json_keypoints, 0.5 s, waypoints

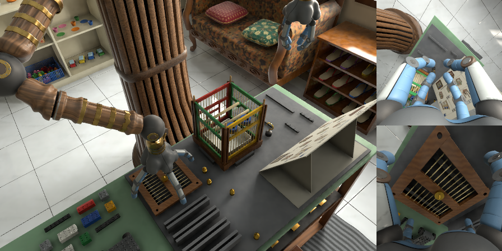R 482 -313 51, 0 0 -100, 100 0 0, 195, tips 0 -129 166, 129 0 166, 0 129 166, -129 0 166. L 459 362 341, 0 0 -100, 9 100 0, 36, tips 0 28 179, 28 0 179, 0 -28 179, -28 1 178. Base. Camera 1054 -528 973, -58 35 -73, 58 81 -7
{"right": {"points": [481.6, -313.3, 170.9, 374.0, -313.9, 50.8, 589.4, -312.9, 50.9], "thumb": [0.0, -128.7, 165.9], "index": [128.7, 0.2, 166.2], "middle": [-0.2, 128.7, 166.2], "ring": [-128.9, 0.1, 166.4]}, "left": {"points": [458.8, 361.7, 461.3, 461.8, 389.9, 341.4, 457.0, 333.8, 341.3], "thumb": [0.0, 28.3, 179.1], "index": [27.8, -0.1, 178.8], "middle": [0.3, -27.7, 178.7], "ring": [-27.7, 0.5, 178.2]}, "base": [0.0, 0.0, 0.000]}

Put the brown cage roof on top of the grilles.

{"right": {"points": [481.0, -313.0, 155.7, 373.7, -313.7, 35.3, 589.1, -313.0, 36.0], "thumb": [0.0, -128.5, 165.6], "index": [128.9, 0.2, 165.7], "middle": [-0.2, 129.1, 166.1], "ring": [-128.4, 0.1, 166.1]}, "left": {"points": [458.8, 361.9, 460.9, 461.8, 389.7, 340.9, 457.0, 334.2, 340.9], "index": [27.7, -0.7, 178.3], "middle": [0.9, -28.0, 177.9], "ring": [-28.4, 0.1, 178.5]}, "base": [0.0, -0.2, 0.000]}
